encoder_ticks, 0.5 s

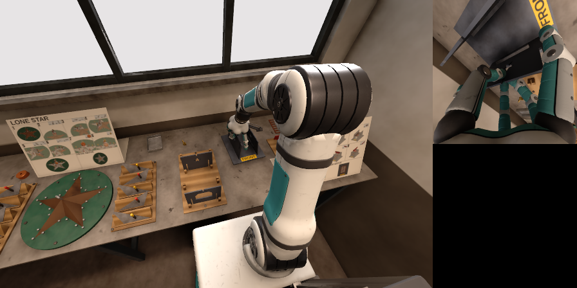R joints 9 13 118 6 33 -107, 575 -66 129, 28 1 -96, -6 100 0, 4, tips 0 -10 145, 89 -29 145, 7 7 144, -7 8 144, -89 -29 145. Torso joints 628. Base. Camera 17 168 750, 63 -15 -76, -23 -97 0
2149,2200,3391,2115,2420,834,4,0,-10,145,89,-29,145,7,7,144,-7,8,144,-89,-29,145,628,0,0,2048

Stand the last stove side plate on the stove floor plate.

2149,2202,3390,2115,2420,834,12,0,-14,145,92,-30,144,8,11,144,-9,10,144,-92,-30,143,628,0,0,2048
